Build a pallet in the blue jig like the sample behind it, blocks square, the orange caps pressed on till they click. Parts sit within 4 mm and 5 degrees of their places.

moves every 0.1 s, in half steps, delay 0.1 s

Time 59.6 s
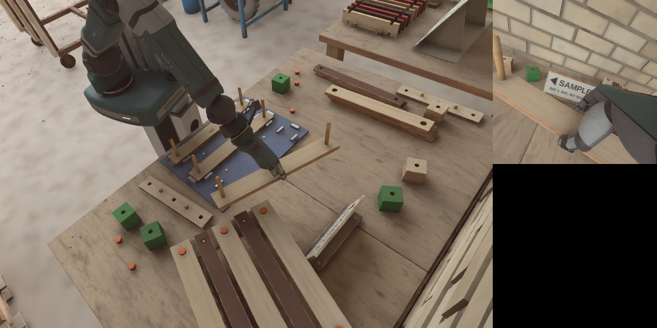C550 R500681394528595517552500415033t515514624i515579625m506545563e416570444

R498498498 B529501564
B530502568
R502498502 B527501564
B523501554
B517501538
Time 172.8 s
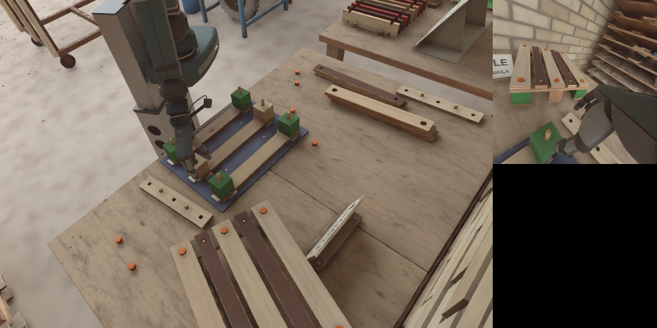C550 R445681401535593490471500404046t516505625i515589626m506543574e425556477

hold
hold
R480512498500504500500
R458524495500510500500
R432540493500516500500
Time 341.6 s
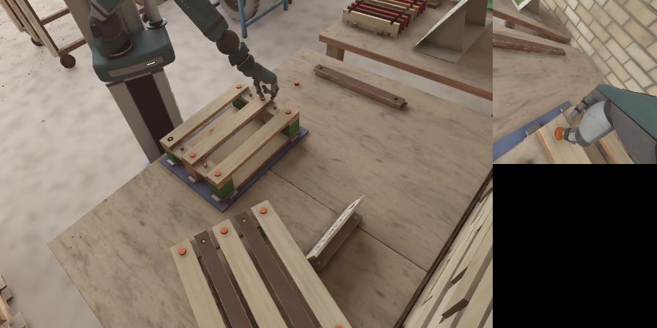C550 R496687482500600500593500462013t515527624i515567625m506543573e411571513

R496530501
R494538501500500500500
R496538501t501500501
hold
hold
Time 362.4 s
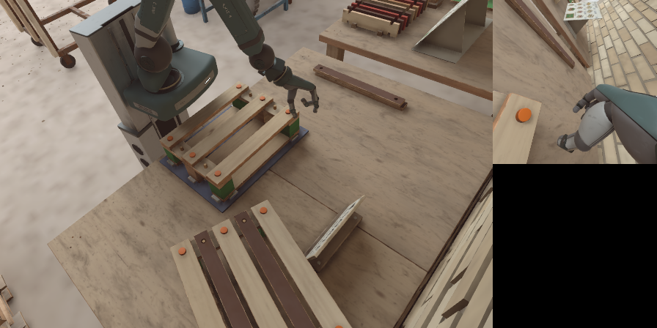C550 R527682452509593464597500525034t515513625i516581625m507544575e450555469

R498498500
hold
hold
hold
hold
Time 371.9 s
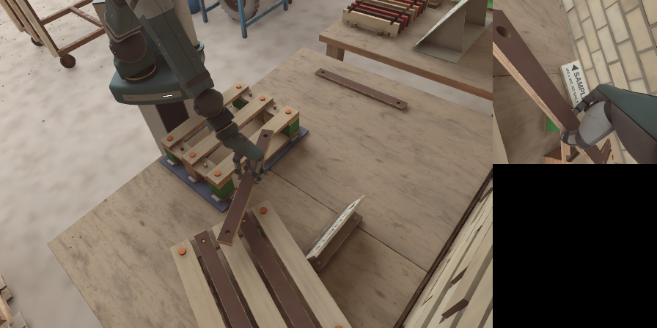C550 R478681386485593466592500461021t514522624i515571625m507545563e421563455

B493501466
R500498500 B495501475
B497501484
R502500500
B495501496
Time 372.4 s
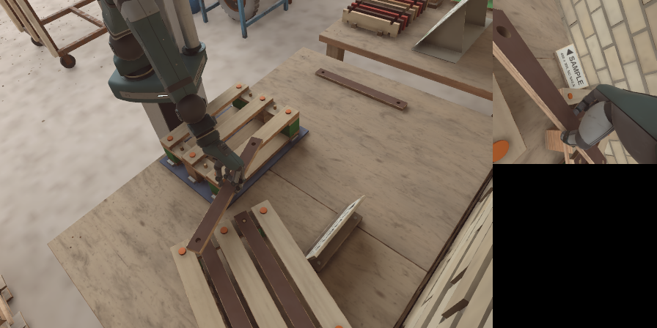C550 R466680381482593468588500452021t514522624i515571625m507545563e415563455

B487501494
B477501491
B468501492
B458501491
B450501487
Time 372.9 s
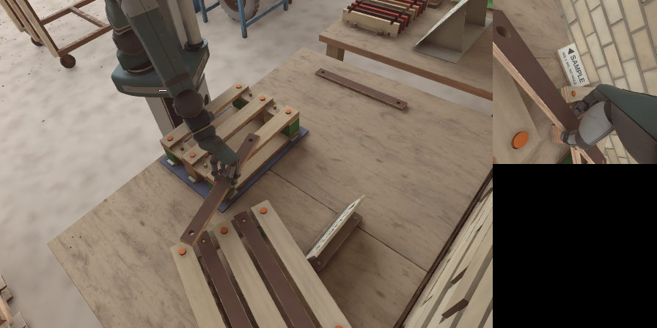C550 R462681388481593469586500449021t514522624i515571625m507545563e414563462

B443501484
B438501481
B434501479
B430501476
B428501476
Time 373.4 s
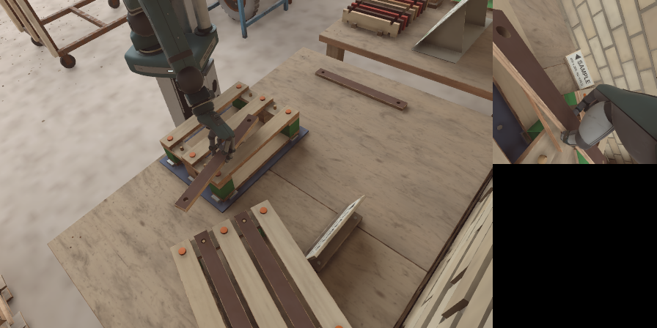C550 R458681413479593470581500442021t514522624i515571625m507545563e416563490

R498498502 B427501474
B428501474
B431501474
B434501476
R500500498 B439501477
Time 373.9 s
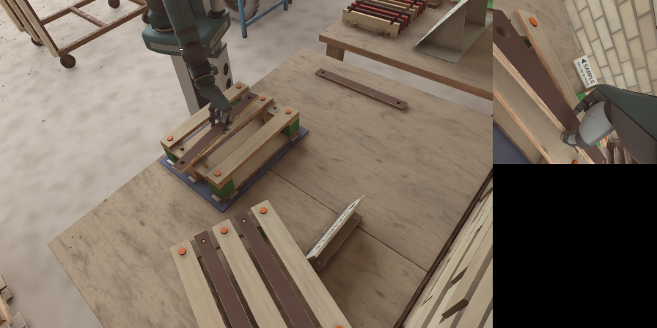C550 R455680443476593472575500434021t514522624i515571625m507545563e421563524

B445501479
B452500481
R500500498 B459500484
Rt502520495 B468500487
B477500490
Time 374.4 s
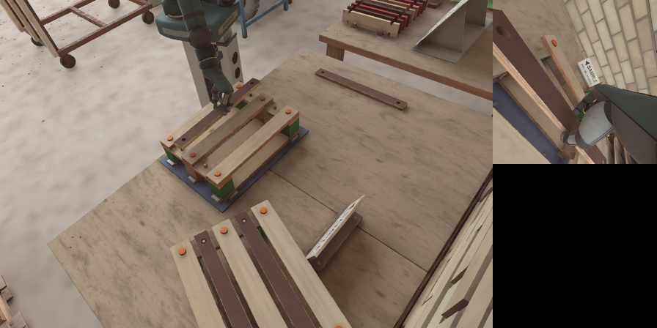C550 R456680464474593474571500430021t514522624i515571625m507545563e427563548

B488500494
hold
hold
hold
hold
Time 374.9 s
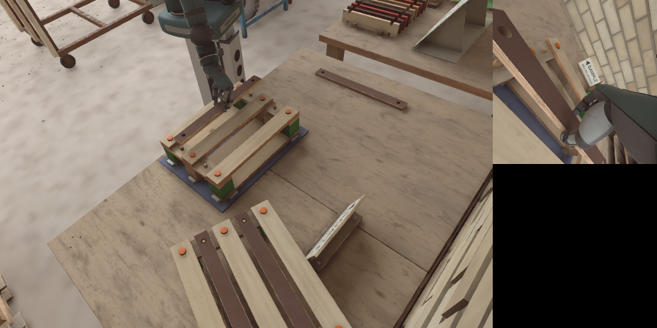C550 R455681467474593474570500429021t515522624i515571625m507545563e428563554

hold
hold
R497504497
R495508497
R491512496500502500500
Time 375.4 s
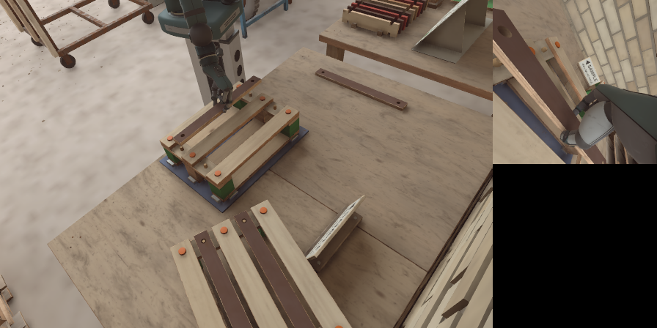C550 R455681467473593474570500428021t515522624i515571625m507545563e428563553

R487514493
R485516493502502502500
R485516493
R489512493
R493508494
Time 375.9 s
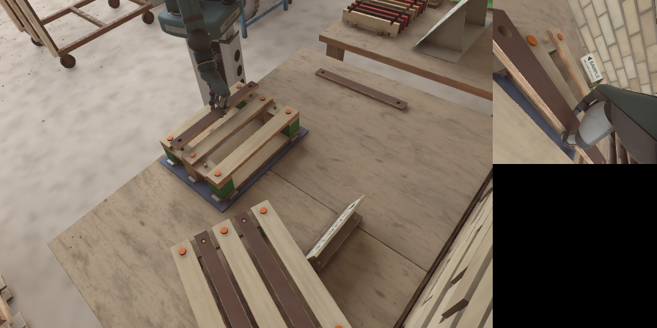C550 R452685465472593476569502427021t515522624i515571625m507545563e428566550

hold
hold
hold
R498506502500502500500
R498514502
R498518500
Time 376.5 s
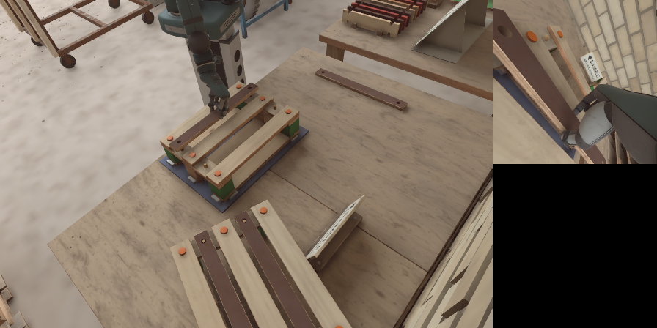C550 R451686465472593475568501427021t515522624i515571625m507545563e428567549

R500516500500500500500
R500512500
R500512500
hold
hold
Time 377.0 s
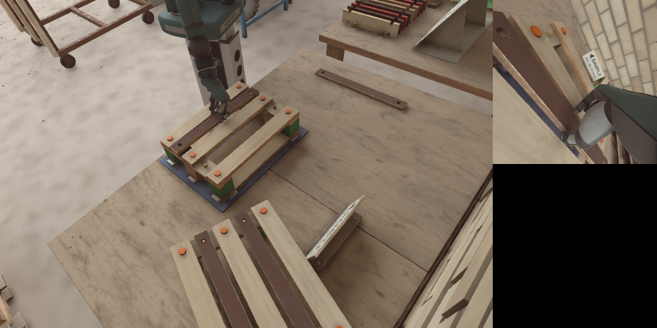C550 R451691465472593476568501427021t515522624i515571625m507545563e428569547

hold
R500502500
R502502500
R502502502
R499498504
R496498501
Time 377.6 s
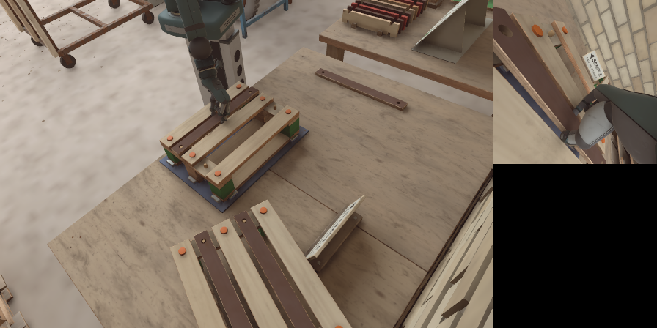C550 R451691465472593476568502427021t515522624i515571625m507545563e429569546

R494498499500502500500
R497498497
R500498498500500500500
hold
R500500502
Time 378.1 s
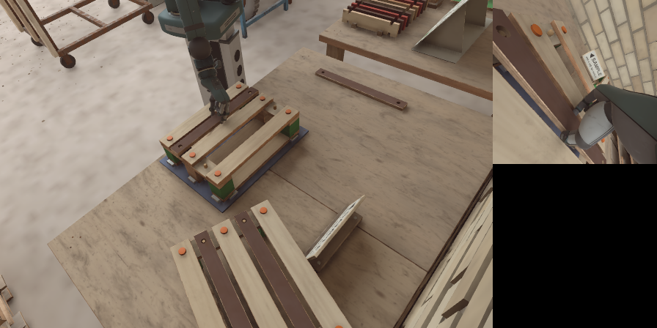C550 R451691465472593476568501427021t515522624i515571625m507545563e428569546

R500500502
hold
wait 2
R500494500
R500492500t501516496i502484496
Rt500505499i500495499
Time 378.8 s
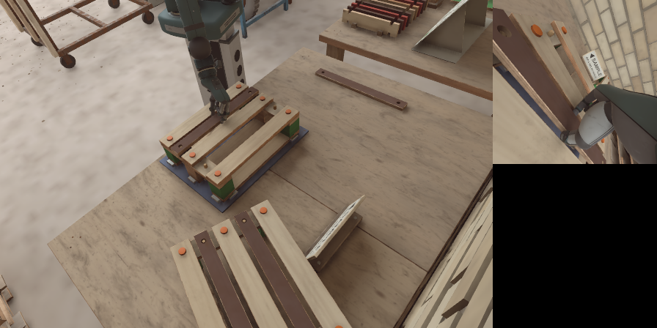C550 R451691465472593476568501427021t515522624i515571625m507545563e428569546

Rt500499500i500501500
R500498500t500498500i500502500
R500494500
R500478502
R505462503500498502500t500494500i500506500m500499502
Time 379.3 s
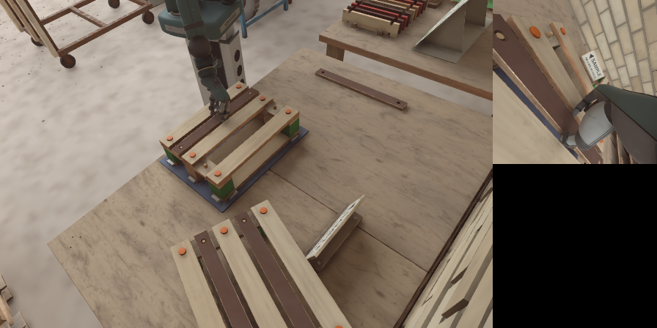C550 R451689465472593476568501427024t515520624i515573625m507545563e428569547

R524462510495488505500t500493500i500508500m500499506
R544470516488478508500m500498507
R546482516488478508500m500499507
R536490512490484506500m500500506
R519496506495490503500
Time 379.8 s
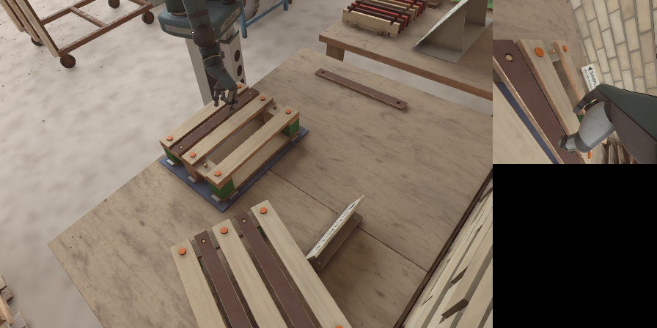C550 R459682467472590466577500436034t515513624i515581625m507543571e430564553

R508498502
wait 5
R502500500
hold
hold
hold
B501500503
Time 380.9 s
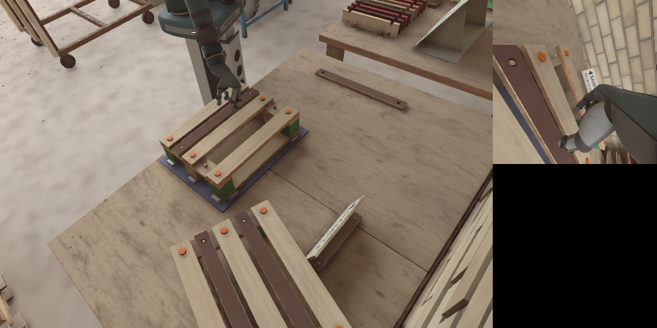C550 R461681468472589464579500439034t515513624i515581625m507543574e431564553

B505500508
B511500517
B517500527
B523501536
R500500500 B528501544
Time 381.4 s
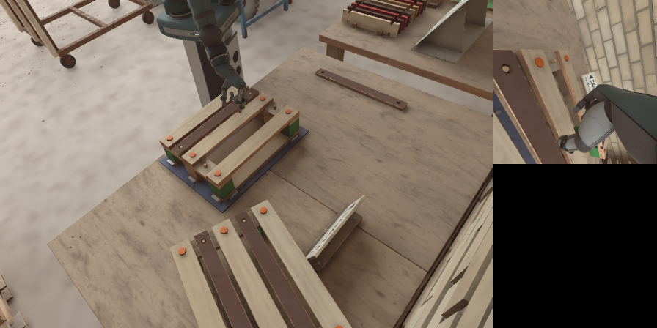C550 R467681466474589462582500443034t515513624i515581625m507543574e432564550

R502500500 B533502552
B538502559
B542502565
B546503570
R500500500 B549503577
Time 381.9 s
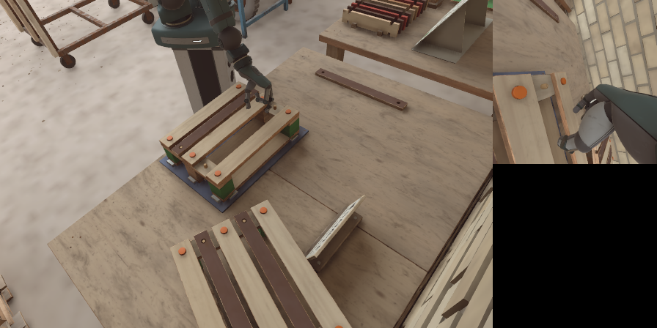C550 R491681461482589458592500461034t515513624i515581625m507543574e439564538

B551504580
R502500500 B553504582
B555504585
B556504585
B556505586
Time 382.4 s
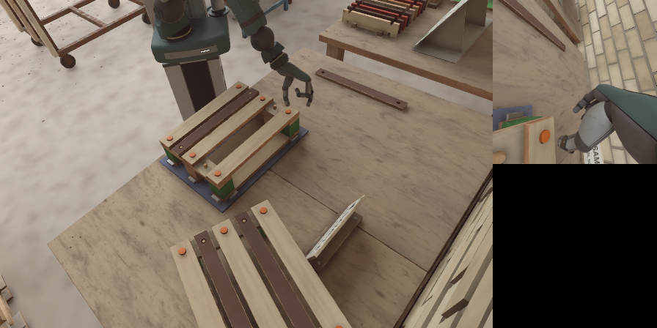C550 R525681463496589454599500490034t515513624i515581625m507543574e453564521

B555505585
B553504581
R500500502 B551504577
B548504575
B545504570
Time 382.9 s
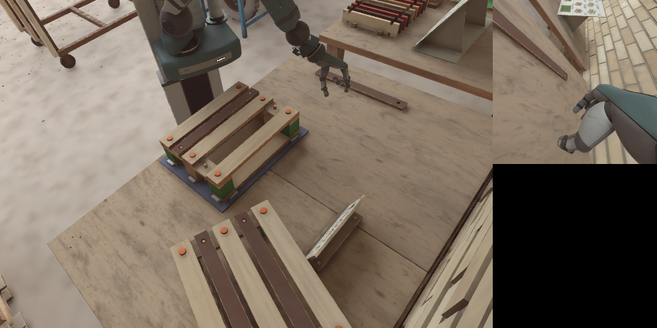C550 R558681475509589455598500520034t515513624i515581625m507543574e472564509

B541503563
B538503557
R500500498 B533502550
R500500500 B528502541
B522502532
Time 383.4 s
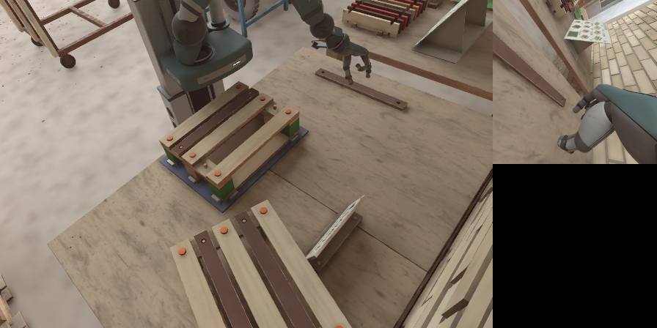C550 R579682490519589458591500541034t515513624i515581625m507543574e488564504

R498498500 B516501524
B510501516
R498498498
R498500500
hold
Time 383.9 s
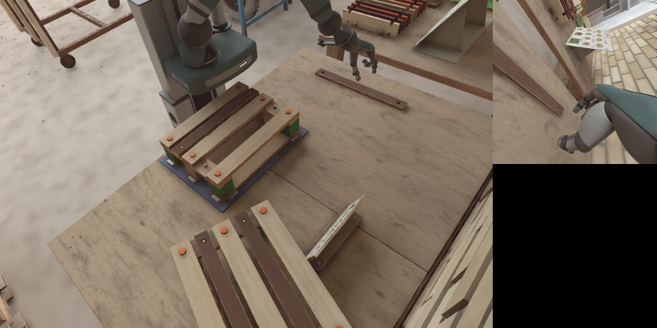C550 R584682494521589459589500546034t515513624i515581625m507543574e494564503

hold
hold
hold
hold
hold
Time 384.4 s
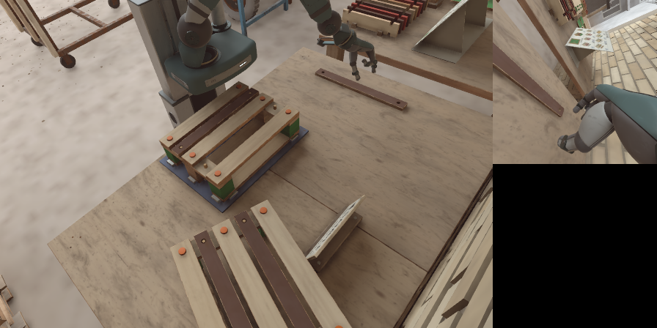C550 R584682495521589459589500546034t515513624i515581625m507543574e494564503

hold
R501512513500498500500 B500500500
R504528528500494500500
R508548545500490500500
R512560558498488500500
R512566566498486500500
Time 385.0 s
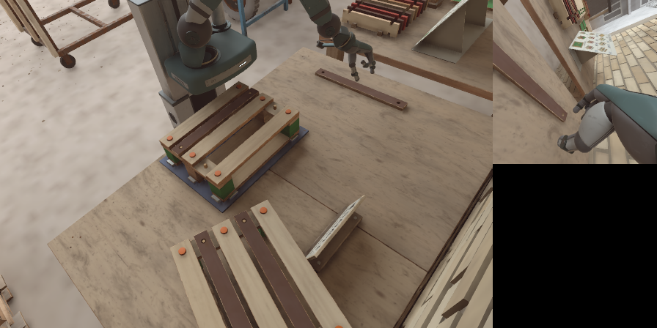C550 R585687500523589460587500550034t515513624i515581625m507543574e498567505

R511568570500486500500
R509566570500486498500
R508564563500486498500
R508548549500490500500
R504532536500494500500
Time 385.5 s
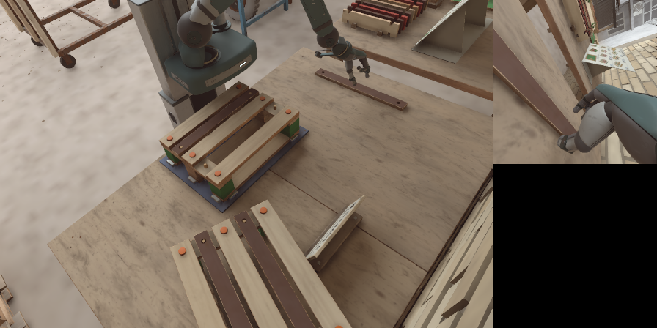C550 R588704516528588462580500560034t515513624i515581625m507543574e508579512

R501516521
hold
R500500502500500500500
hold
R500502500
R498518500
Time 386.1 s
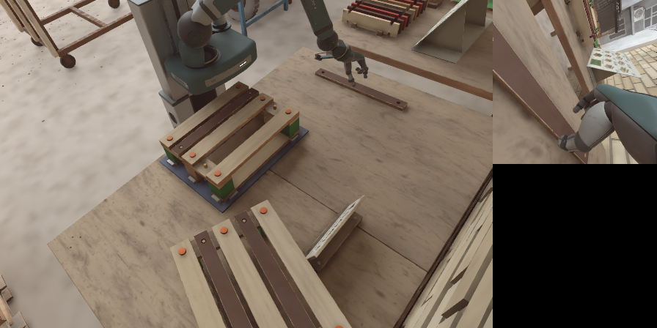C550 R588708521529588463578500562034t515513624i515581625m507543574e511583515

R498536500
R500540500
R500532500
R498516502
R498506502
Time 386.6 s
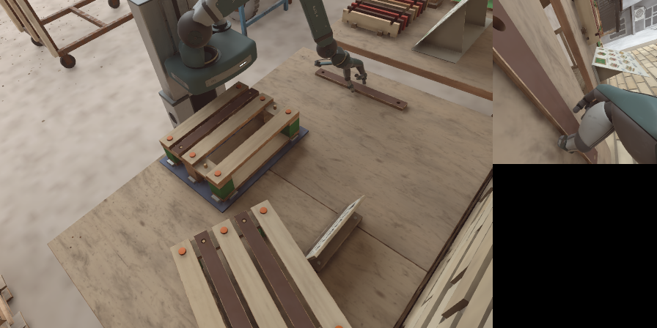C550 R588716521529588463578500562034t515513624i515581625m507543574e514588515

hold
Rt500506500i500494500
Rt500513500i500488500
Ri500488500
Rt500511500i500490500
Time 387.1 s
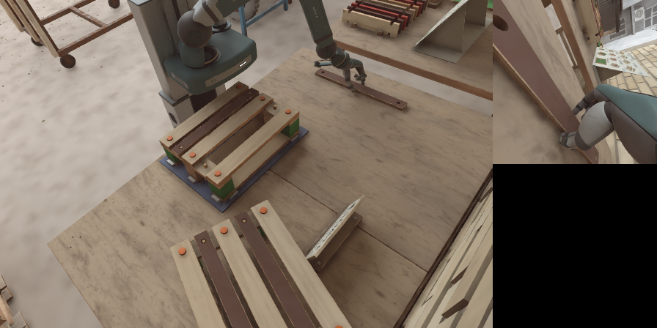C550 R588717521529588463578500562023t515520624i515573625m507543574e514589515

Rt501502499i501496499
Rt501510498i502488497m500500497
Rt502518495i503480494
Rt502519495m500500497
Rt502522495i503479495m500500497
Rt502521495m500500497
Rm500500497
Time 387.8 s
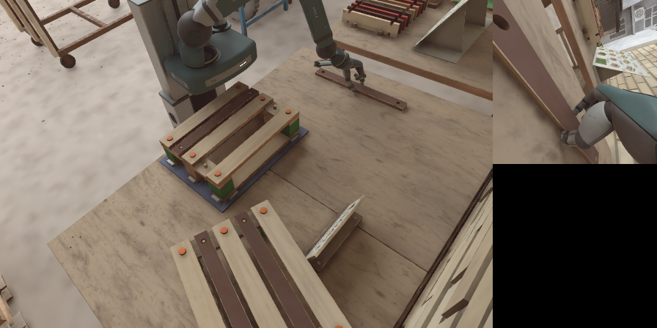C550 R588717521529588463578500562021t515521624i515571625m507543570e514589515

Ri502479494m500500497
hold
Rm500500497
hold
R500498498
Rm500501498
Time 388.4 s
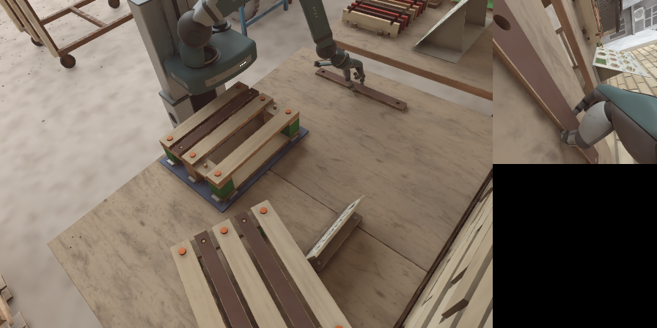C550 R588717521529588463578500562021t515521624i515571625m507544565e514589515

hold
hold
R500486498
R502470498
R512452501
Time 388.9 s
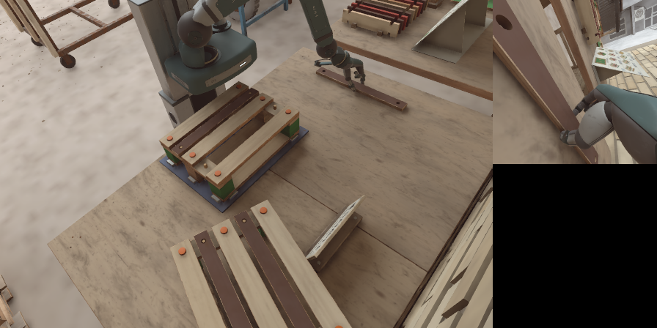C550 R588715521529588463578500562021t515521624i515571625m507545563e514588515

R528438502
R549428503
R563426504
R567426505
R569424505
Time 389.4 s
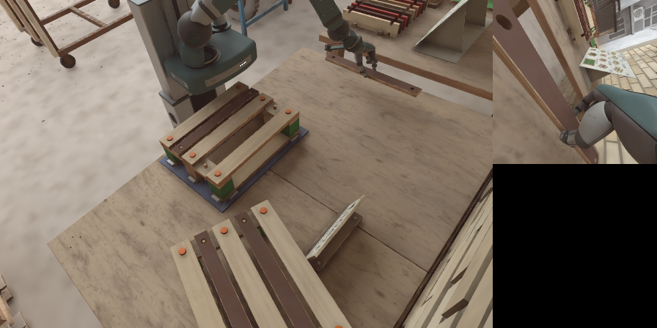C550 R599698522529588463578500562021t515521624i515571625m507545563e510581514

R567424505
R561430503
R546448504
R532464503
R516480502
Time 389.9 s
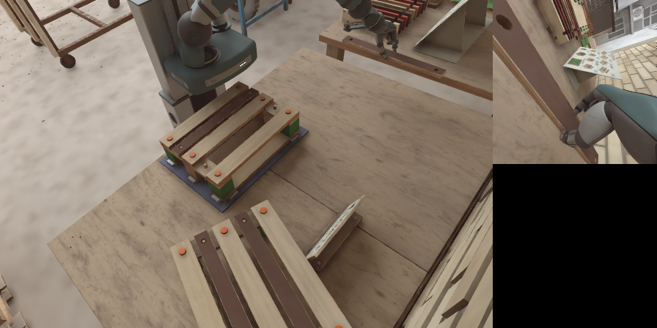C550 R614682523529588463578500562021t515521624i515571625m507545563e509580514

hold
hold
hold
B499500497
B496500488
B492500475
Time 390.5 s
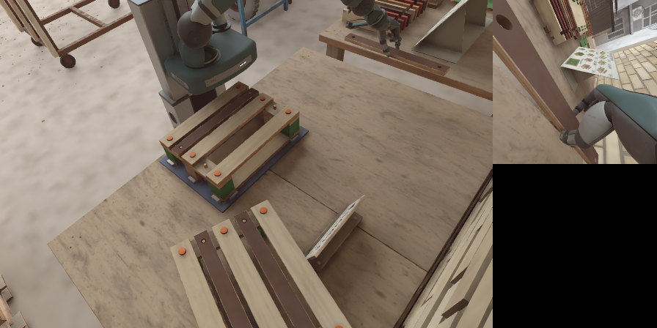C550 R615680523529588463579500562021t515521624i515571625m507545563e509580514

R498498498 B488500462
B484501451
R498500498 B480501441
B477501433
R498498500 B476502428
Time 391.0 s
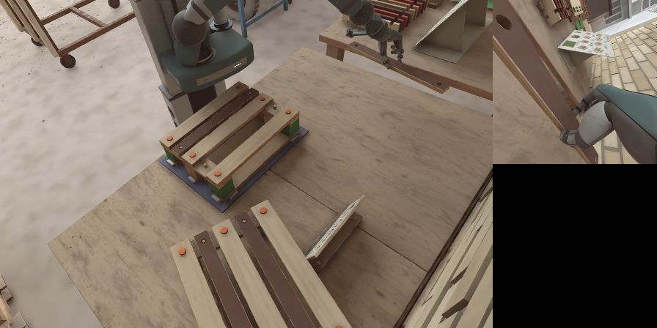C550 R610681501523588459587500550021t515521624i515571625m507545563e503580508

B475502423
B474502421
B474502423
B475502424
B477502430
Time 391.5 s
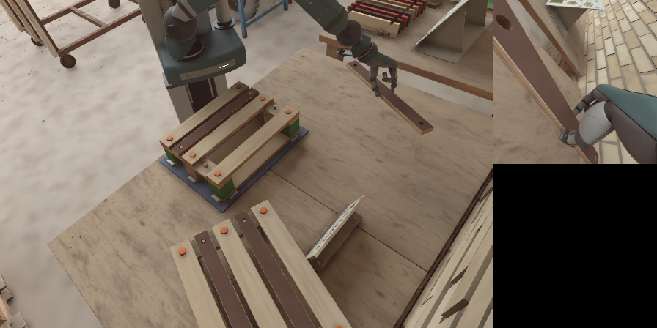C550 R591681464511588454597500524021t515521624i515571625m507545563e491580500

B480501438
B483501448
B486501457
R500500500 B490501468
Rt500521495 B495501482
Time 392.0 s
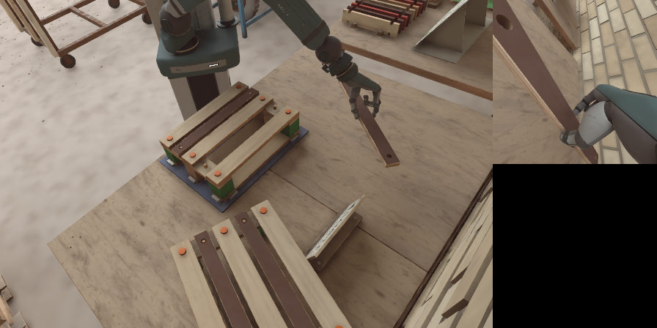C550 R571681440501588453600500503021t515521624i515571625m507545563e480580496

R502500500 B497500491
R502498500 B493501490
R500498502 B484501480
R496496501 B474501469
B465502462
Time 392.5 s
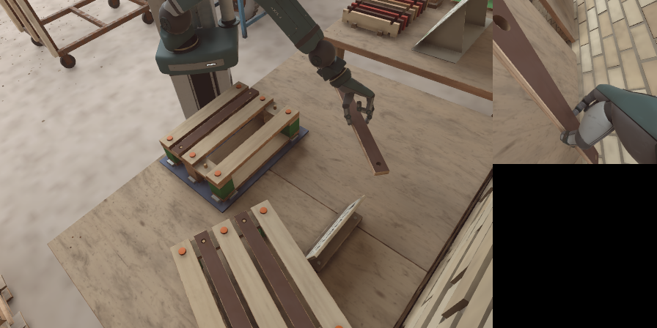C550 R564681435498588453600500497021t515521624i515571625m507545563e477580497

B456502453
B449503444
R498498500 B443503436
B438504429
B434505424
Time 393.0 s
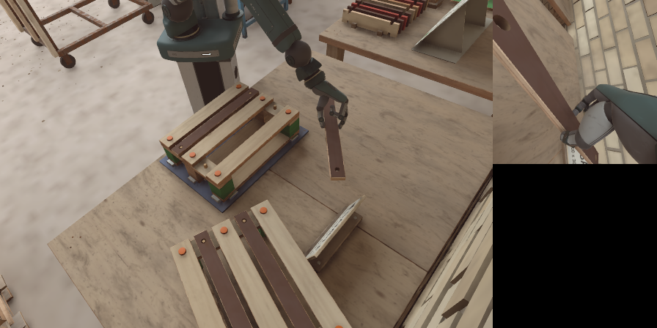C550 R542680433490588454598500478021t514521624i515571625m507545563e468580510

B431505419
B431505419
B430505418
R498500500 B432506419
R498500500500500500500 B433505422
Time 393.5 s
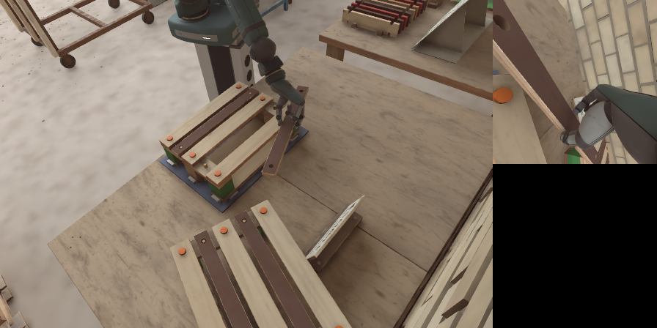C550 R508680438477588459587500451021t514521624i515571625m507545563e459580533

B438505428
B442504433
B449504440
R500500498 B455503450
B464502460
